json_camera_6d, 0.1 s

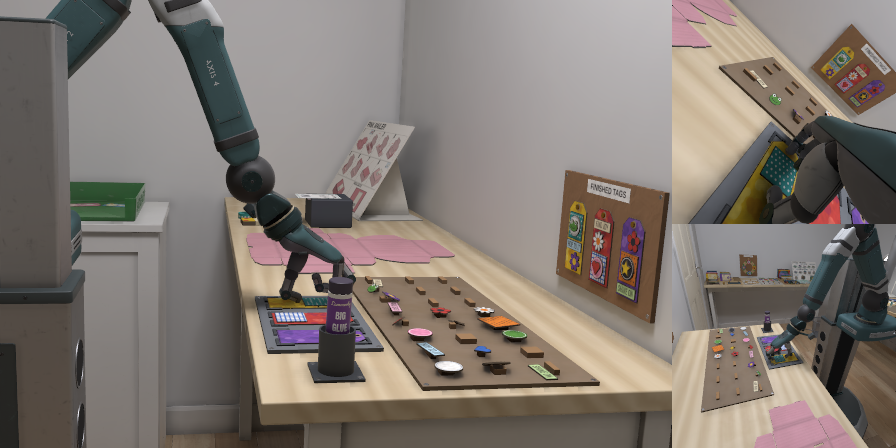R -31 131 1243, -4 98 18, 99 1 17, 32, tips 15 14 108, 16 79 109, 6 44 71. Base. Camera 343, 4 -98 -17
{"arm": {"position": [-0.031, 0.131, 1.243], "rotation": [-0.166, -0.186, 0.968, 0.985, 0.008, 0.170], "gripper": 0.032, "thumb": [0.015, 0.014, 0.108], "index": [0.016, 0.079, 0.109], "middle": [0.006, 0.044, 0.071]}, "base": [0.000, 0.000, 0.000]}

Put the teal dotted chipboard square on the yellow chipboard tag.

{"arm": {"position": [-0.030, 0.119, 1.241], "rotation": [-0.166, -0.188, 0.968, 0.985, 0.006, 0.171], "gripper": 0.028, "thumb": [0.016, 0.017, 0.107], "index": [0.016, 0.077, 0.108], "middle": [0.006, 0.044, 0.074]}, "base": [0.000, 0.000, 0.000]}
